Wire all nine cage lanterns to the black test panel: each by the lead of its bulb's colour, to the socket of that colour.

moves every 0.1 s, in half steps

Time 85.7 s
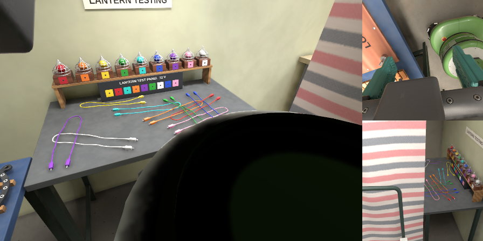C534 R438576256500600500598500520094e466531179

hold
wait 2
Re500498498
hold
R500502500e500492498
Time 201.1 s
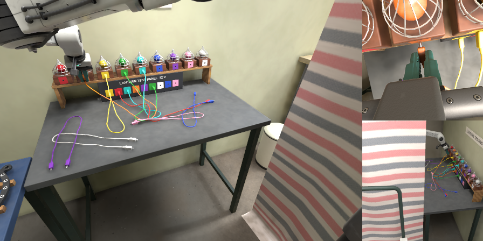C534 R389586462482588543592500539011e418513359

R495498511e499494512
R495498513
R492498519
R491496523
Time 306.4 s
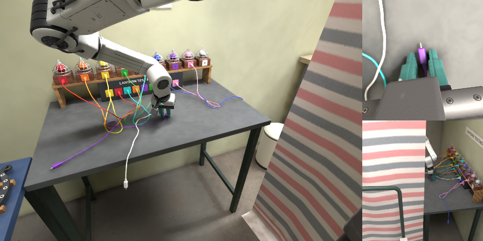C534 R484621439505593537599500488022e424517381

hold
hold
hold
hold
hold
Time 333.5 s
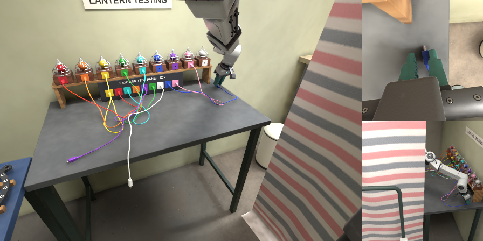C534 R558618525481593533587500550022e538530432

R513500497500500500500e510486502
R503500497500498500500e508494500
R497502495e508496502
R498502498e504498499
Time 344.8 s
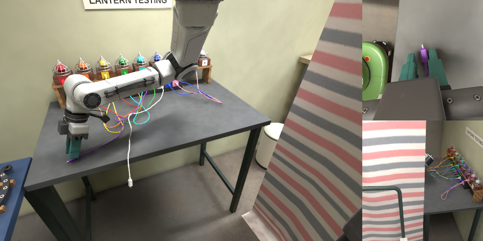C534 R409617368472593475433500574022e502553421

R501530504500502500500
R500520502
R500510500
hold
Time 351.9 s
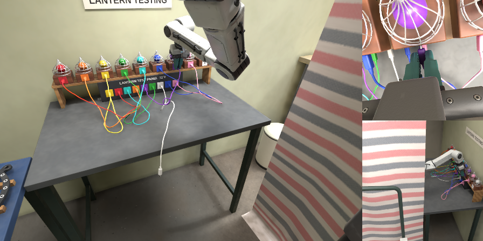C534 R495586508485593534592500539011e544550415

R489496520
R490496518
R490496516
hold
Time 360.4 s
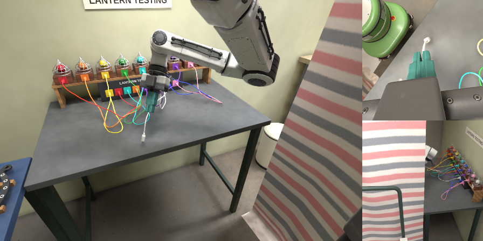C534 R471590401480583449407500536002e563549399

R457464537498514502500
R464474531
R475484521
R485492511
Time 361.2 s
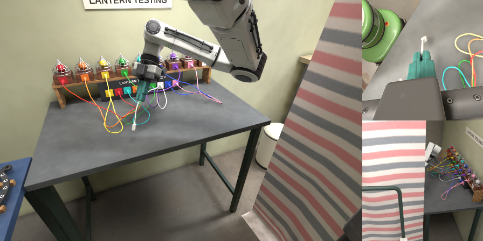C534 R463584408476583449410500543002e556549406

hold
hold
hold
hold
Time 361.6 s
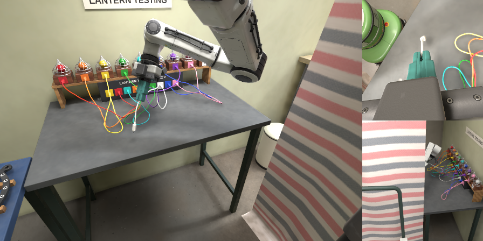C534 R463584408476583449410500543002e556549406

R489502487500502502500
R473506475498508502500
R453508463493520503500
R443512454490532506500
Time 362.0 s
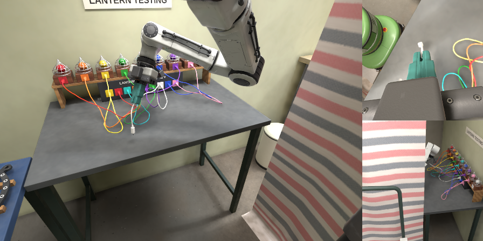C534 R457585403471581449413500549002e554553404

R438518449488540509500
R441524454488542509500
R461542473492532508500
R487560493497518505500
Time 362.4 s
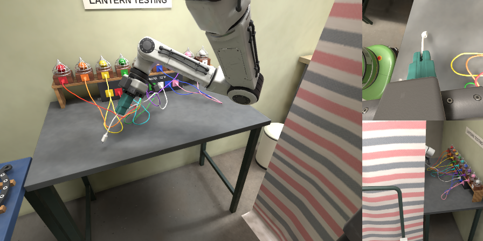C534 R446591394453575453429500571002e552562390

R517566516498508502500
R536564533e520494482
R544564541e520494486
R543564538
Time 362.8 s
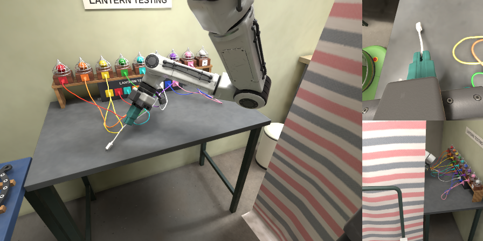C534 R451606400451574454432500573002e556562386

R536560531
R529554525
R519542517
R512528511502500500540
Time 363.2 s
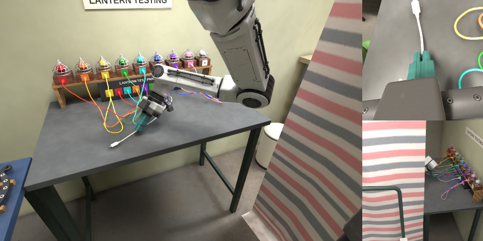C534 R458617405451574454432500573002e558561385

R507512506502500500540
R503504503500500500540
R500500500500500500540
R498498500500500500540
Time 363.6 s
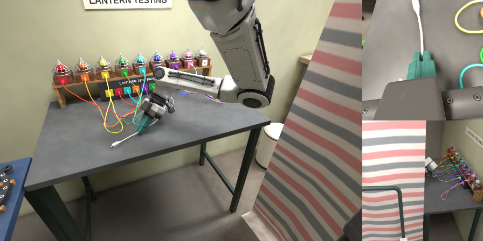C534 R459619406451574454432500573008e558561385

R500498500500500500536
hold
R500500500
hold
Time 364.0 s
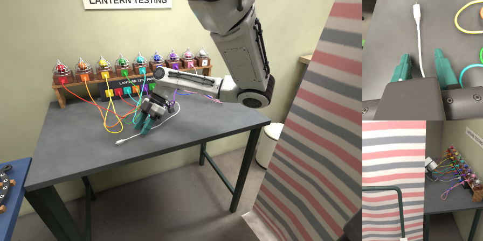C534 R459619406451574454432500573044e558561385

hold
hold
hold
R500482500
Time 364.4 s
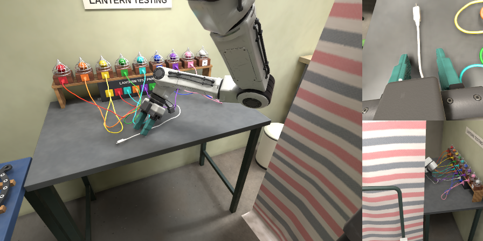C534 R459619406451574454432500573044e558561385

R498460498500500498500
R492438492503500495500e505494505
R481426483508500492500
R459428464514500485500
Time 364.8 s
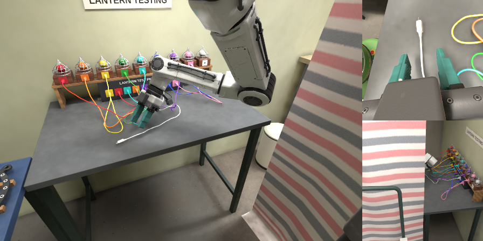C534 R457607404453577456432500573044e558560387

R441444443519500480478
R429476433521500478500e428530527
R432508437521500478500e416538516
R448534449516500483500
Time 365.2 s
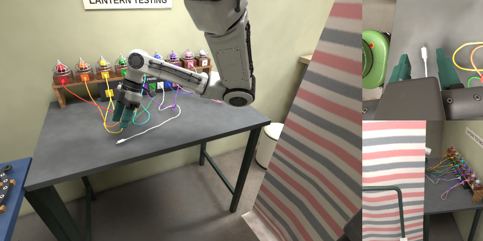C534 R443601392467589469432500573041e545565393

R467546466511500488500
R483544484506500493500
R491534494503500497500
R498518500502500498500
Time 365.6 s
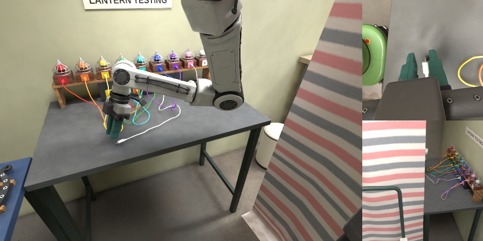C534 R438610387472592474432501573022e538568392

R500506500
hold
hold
R514500511500506500500
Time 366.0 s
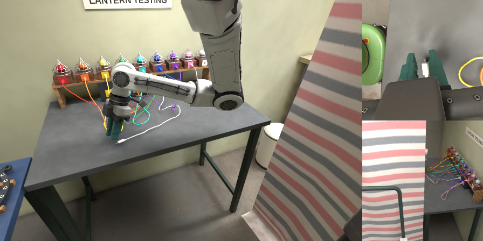C534 R438611387472593474432500573022e538568392

R526500522500512500500
R529500525500510500500
R522502519500508500500e524494493
R514502511e514498493
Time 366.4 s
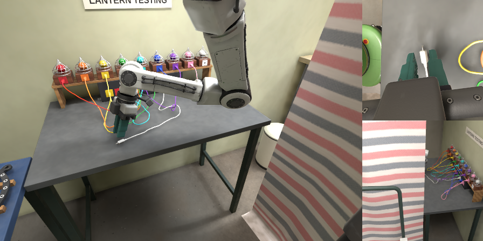C534 R443611392471593476437500578022e544566392

hold
hold
hold
R500510500502500498500
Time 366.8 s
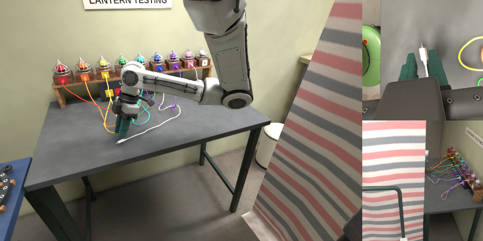C534 R444612392471593477438500578022e545566391

R502522500503500497500
R502532500503500495500
R502534500503500495500
R500528500503500497500
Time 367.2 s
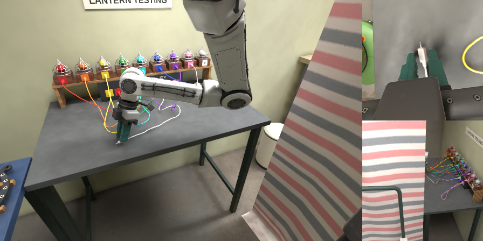C534 R444618392474594479438500578022e544566392

R500518498
R500508500
hold
R500500500
R500500500500500500478
hold
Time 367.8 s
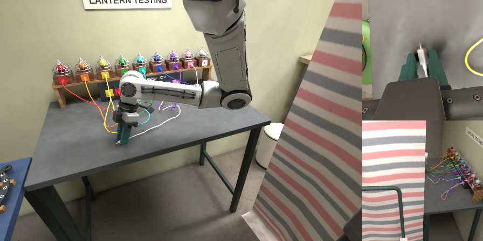C534 R444620392474594479438500578022e544566391

hold
hold
hold
hold
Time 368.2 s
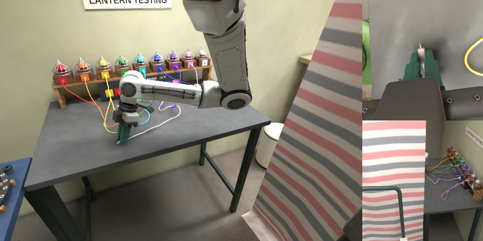C534 R444620392474594479438500578011e544566391

hold
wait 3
R501482504e501502496
R501464513500502500500
R509444525500508500500
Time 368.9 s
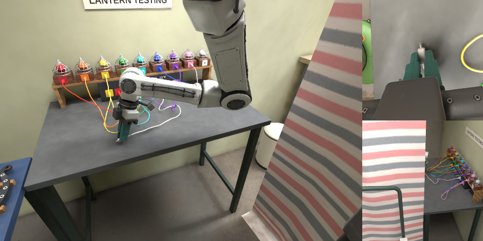C534 R444616394474594479438500579011e544566391

R518428537500516500500
R535418553500524500500e527486498
R551420565500530502500e539484492
R567432573500534502500e551480485
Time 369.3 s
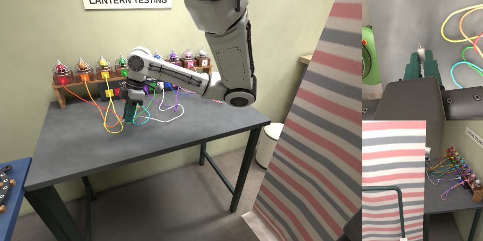C534 R452600404470594484452500588011e549563391

R577444575498536500500e554478479
R583454576498538500500e552478471
R585464577500540502500e549482464
R587470577500544502500
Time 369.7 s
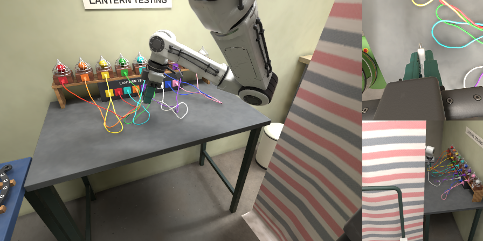C534 R469590421466594493479500598011e561559385

R587474577500544500500
R587476579500544500500
R586478581500546502500
R584482583502546502500
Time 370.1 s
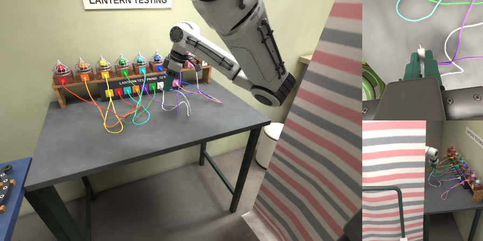C534 R488585438464593504512501599011e568556379

R583482585502546500500
R583484587502546500500
R580486590502546500500
R578488592502546500500
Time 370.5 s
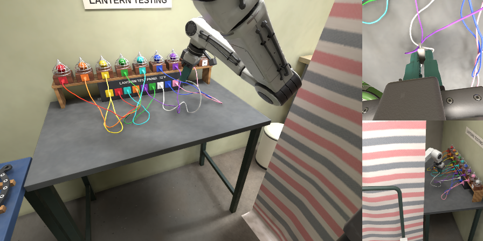C534 R505581456467593516545500589011e570554379

R579490592502546500500
R579492594502544500500
R576492597502542500500
R574494599502540500500
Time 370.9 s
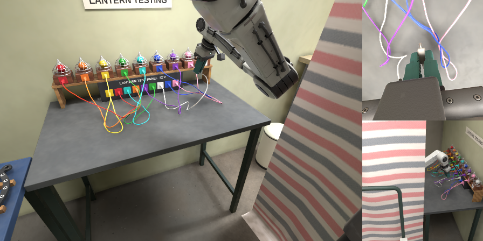C534 R522579477473593527571501570011e570551386

R573496601502540500500e501470551
R568498606502536500500e497464559
R561502608502532498500e489462565
R545510607502528498500e480464569
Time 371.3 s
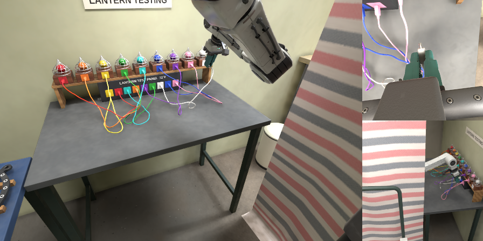C534 R537579499481592533587501548011e569544399

R528516603502524498500e471466571
R509522588502514498500e467472564
R496524571
R493522548
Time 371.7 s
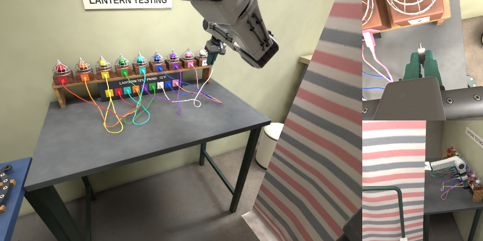C534 R541584518485592536593501538011e562537413

R493518529
R495512513
hold
hold
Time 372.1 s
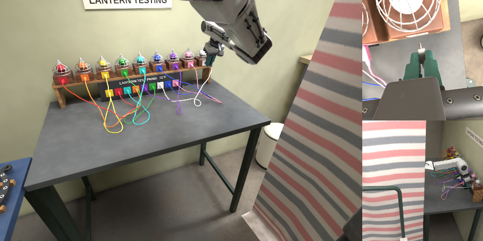C534 R540586522485592536592500538011e559536416

hold
R494500507
R491500512
R493500513
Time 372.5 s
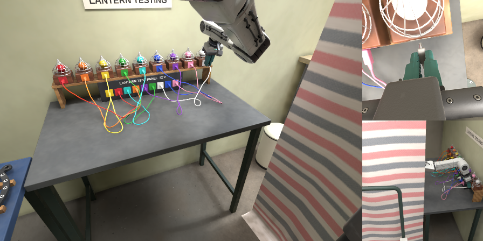C534 R539586524485592536592500538011e558536417

R498500510
R496498509
R496498509
R494498515
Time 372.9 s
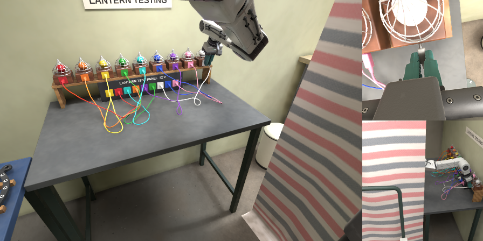C534 R538586525485593535592500538011e557535419

R491500521
R488500526
R487502530
hold
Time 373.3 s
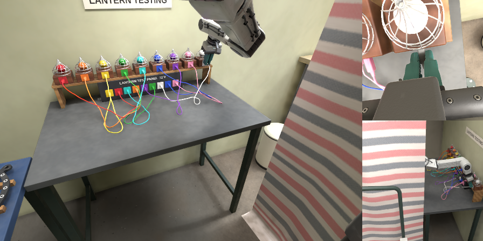C534 R538586527486593533592501538011e555533422

R492504519
hold
R492504519508500502500
R492504517
R496502509
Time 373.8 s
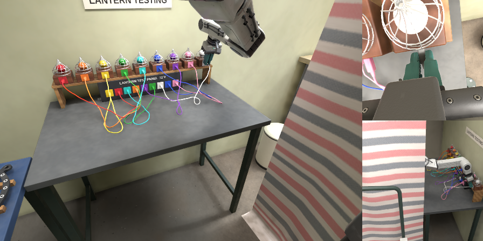C534 R538586527486593534592501538011e555532422

R500502502508500502511
R500500500
hold
hold
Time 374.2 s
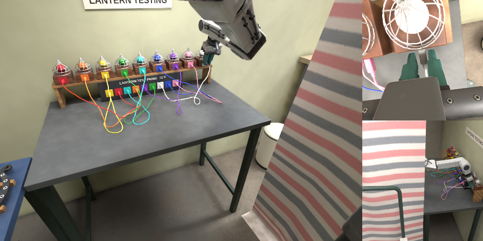C534 R537586527485592536592500538022e556534420

R502500500
hold
hold
hold
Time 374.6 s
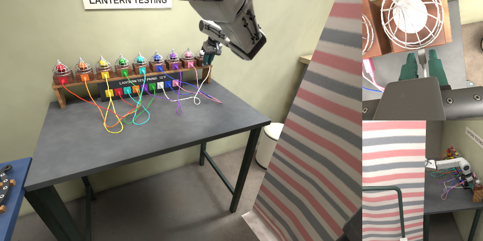C534 R538586527485592536592500538022e556534420

R502482492
R506464483e525490489
R516446465
R519440445498500500500
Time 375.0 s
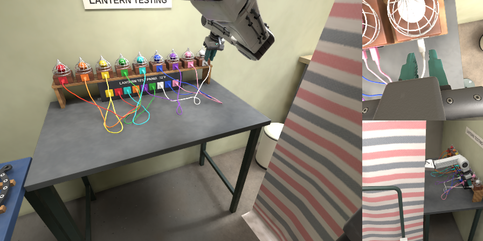C534 R540577521485592537593500538022e561533417

R505446417
R485460396
R462476387e527546426
R444486387496498499500e515546434
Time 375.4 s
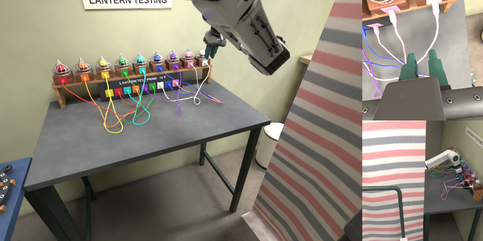C534 R535570500485592536592500538022e569541402

R436492393e500544445
R438496404e493544451
R446500420e490536463
R455502434e490530471
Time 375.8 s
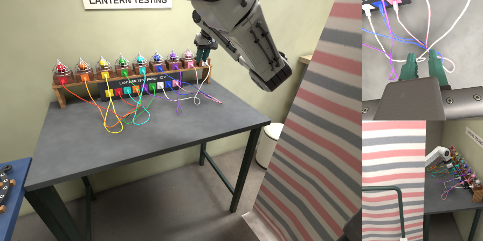C534 R524569481486592535592500539022e568550392

R466500453e490520481
R475500468
R488500483
hold
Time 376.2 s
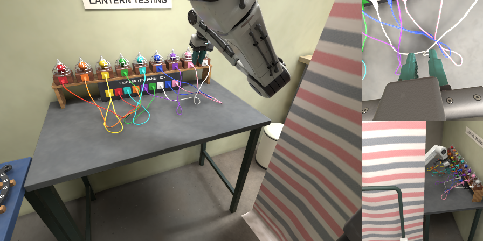C534 R519569475486593535592500539022e566553388

hold
hold
R500500500
hold
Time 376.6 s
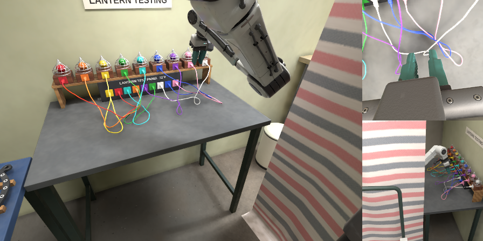C534 R519569475485593535592500539022e566553389

hold
hold
hold
hold
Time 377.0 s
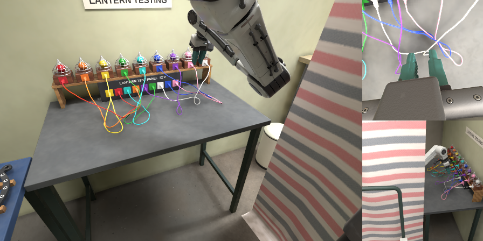C534 R519569475485593535592500539022e566553389

done
